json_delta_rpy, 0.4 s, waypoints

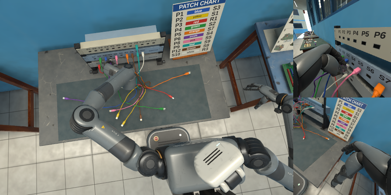R 309 -419 224, -7 29 -95, 98 18 -2, 96, tips 17 -13 122, 29 106 123, 6 107 125, -18 107 121. L 643 353 210, 68 4 -73, -25 -93 -28, 2, tips 18 -37 123, 24 -52 124, 6 -58 125, -14 -43 56. Base. Camera 186 198 1196, 21 -3 -98, -15 -99 0

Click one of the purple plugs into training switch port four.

{"right": {"position": {"x": 0.6, "y": -0.3, "z": -0.4}, "thumb": {"thumb_x": -0.1, "thumb_y": 0.1, "thumb_z": 0.0}, "index": {"index_x": 0.0, "index_y": -0.1, "index_z": 0.0}, "middle": {"middle_x": 0.0, "middle_y": -0.1, "middle_z": 0.0}, "ring": {"ring_x": 0.0, "ring_y": -0.2, "ring_z": 0.1}}, "left": {"position": {"x": 1.1, "y": -0.2, "z": -0.1}, "grip": 0.00, "thumb": {"thumb_x": -1.0, "thumb_y": -9.0, "thumb_z": -2.9}, "index": {"index_x": 0.0, "index_y": -1.1, "index_z": 0.0}, "middle": {"middle_x": 0.0, "middle_y": 11.0, "middle_z": -5.0}, "ring": {"ring_x": 0.1, "ring_y": 0.3, "ring_z": 0.2}}}
